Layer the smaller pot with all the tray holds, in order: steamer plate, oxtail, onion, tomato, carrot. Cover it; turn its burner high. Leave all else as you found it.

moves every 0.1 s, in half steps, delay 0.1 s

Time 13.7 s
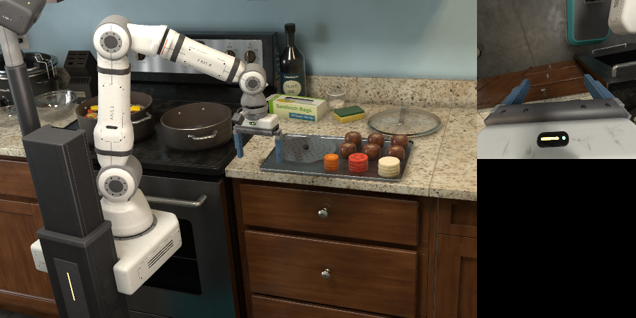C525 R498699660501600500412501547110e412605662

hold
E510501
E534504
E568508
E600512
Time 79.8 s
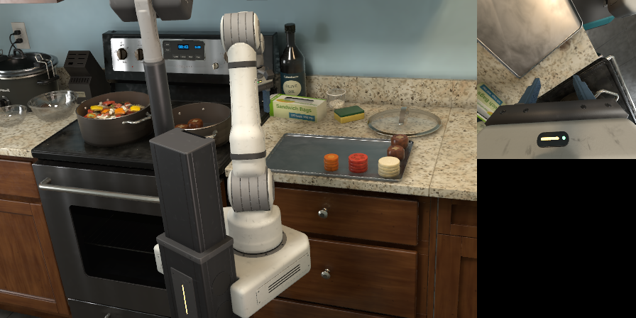C525 R505698742499600500419500442066e495608655

R603498467499502498500
R602500465
R604500465499502498500
R604500465499502498500
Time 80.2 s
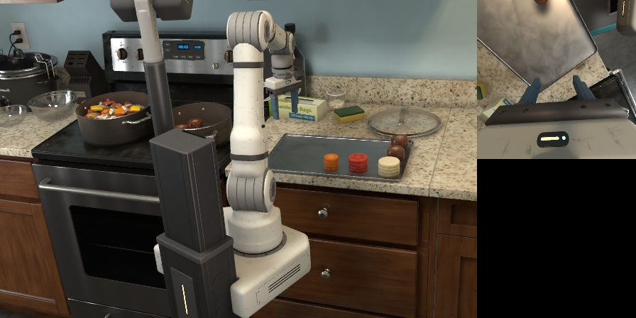C525 R527698734499600500418500443066e500607652

R605502466
R604502465500502500503
R602504465
R603504467499502498500
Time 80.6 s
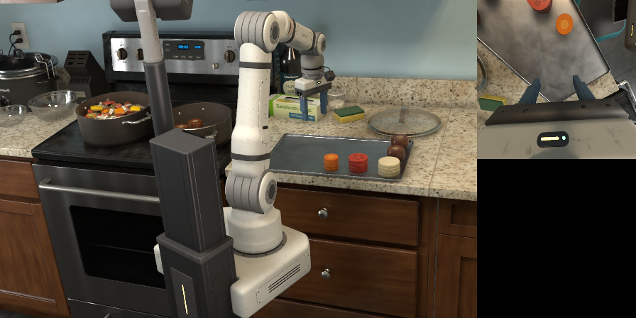C525 R546698728499600500417500444066e504608652

R605506466
R604510465
R602512465499502498500
R603516467
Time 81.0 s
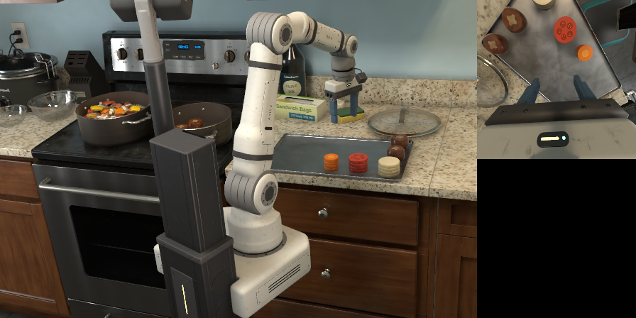C525 R571700719500600500417500444069e515610654

R603522467500502500500
R601528466
R593540468
R582550473499502498500
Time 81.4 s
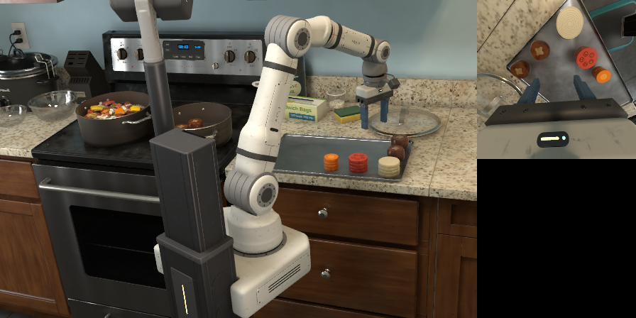C525 R590704713499600500416499445069e524614656

R555554482
R527550491
R508530498
hold
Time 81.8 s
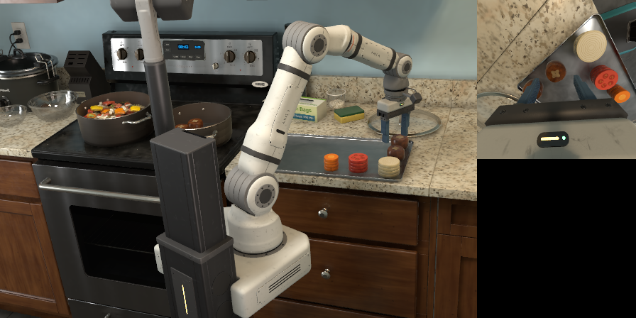C525 R603715708499600500416499446069e534619659

R500500500
hold
hold
hold
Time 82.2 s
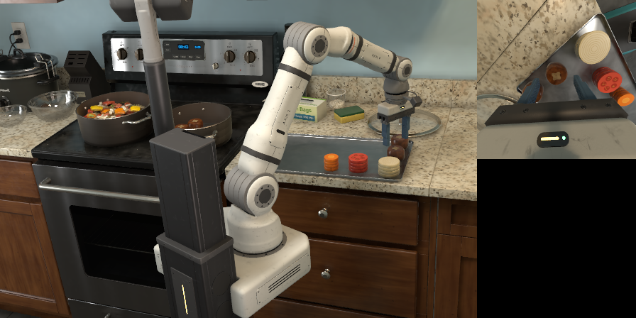C525 R603716708500600500416500446069e534620659

R500516500
R499532498
R499540498
R499540498
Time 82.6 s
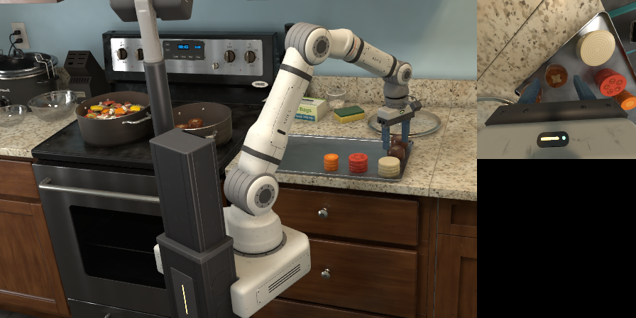C525 R603722708500600500416500446069e536621660

R498536501
R498530501
R500516500
hold
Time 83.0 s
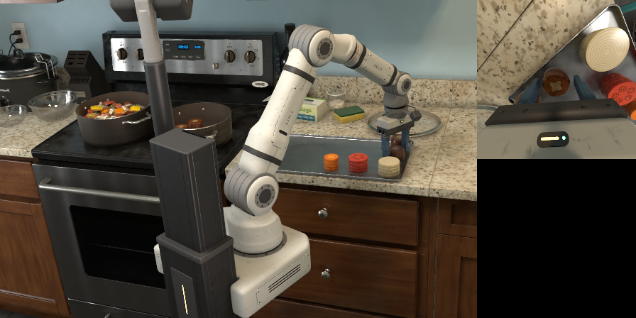C525 R603728708500600500416500446069e538622662

hold
R499500498502500499481
hold
R500500500500500500500
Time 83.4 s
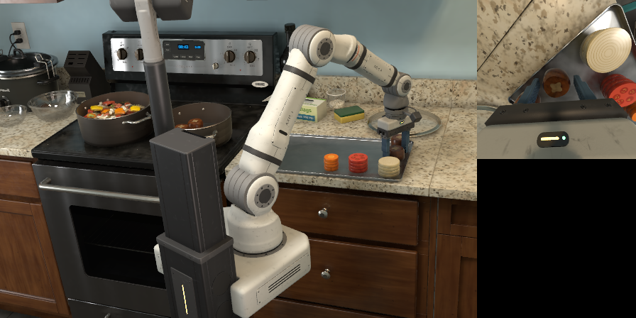C525 R603728708500600501416500446065e538622662

hold
hold
hold
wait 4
R498470501500500500497
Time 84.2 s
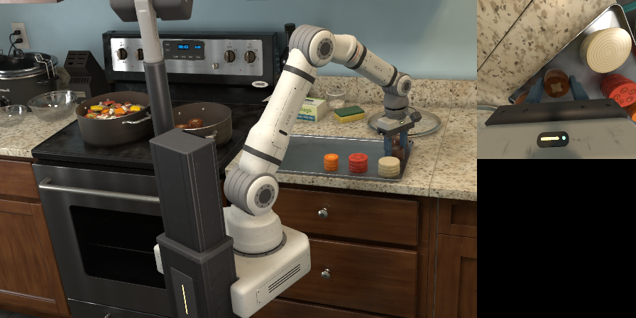C525 R603728708500600500416500446051e538622662

R495438503
R480412509500498500500
R462406520500494500500
R442412532500492500500
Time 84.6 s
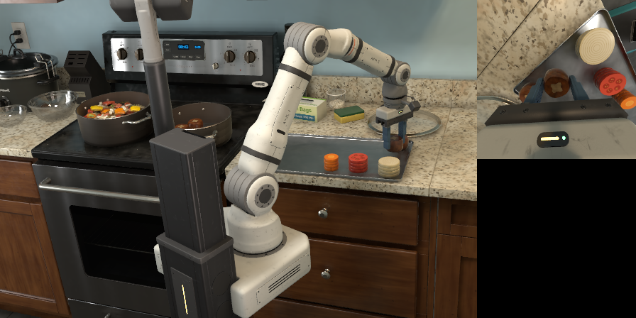C525 R600715709500600500416500445051e531617658

R426426540500490500500
R415444545500488500500
R407456549500488500497
R404466552501488502500
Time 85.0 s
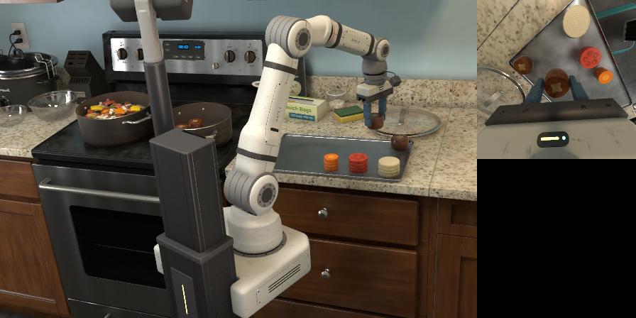C525 R584700718501600500421501439051e519612657

R402472552501486502500
R402480552501486502500
R402484552500486500500
R400488553500488500500
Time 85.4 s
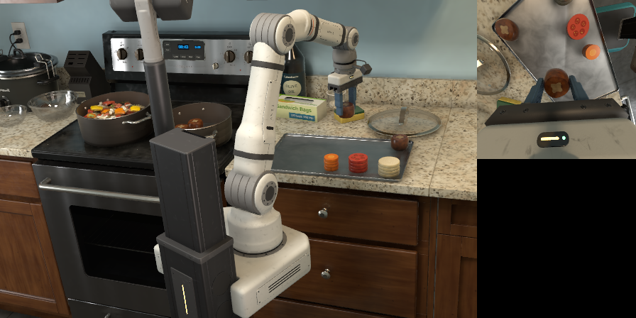C525 R563695730500600500427501431051e510610657

R400492553501488502500
R400496553501486502500
R400496553501486502500
R398498553500486500500
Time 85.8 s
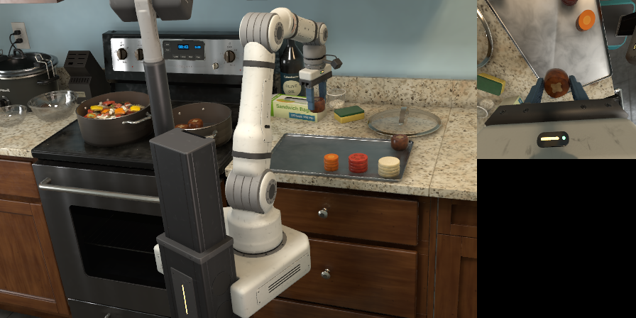C525 R542693741501600500434501424051e504610660

R401500555500486500500
R401500555501486502500
R401500555501486502500
R400500553501488502500
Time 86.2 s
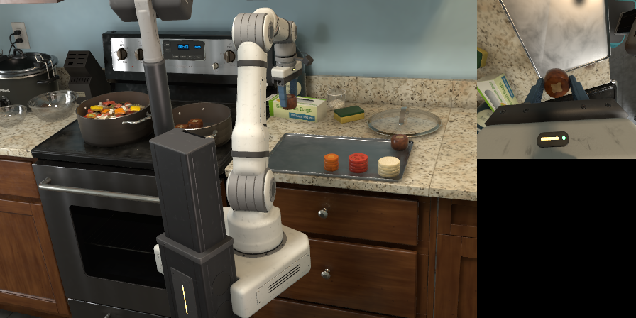C525 R520693753500600500443500418051e499612666

R400502553500488500500
R400502553500486500500
R401502555501486502500
R400502553501486502500
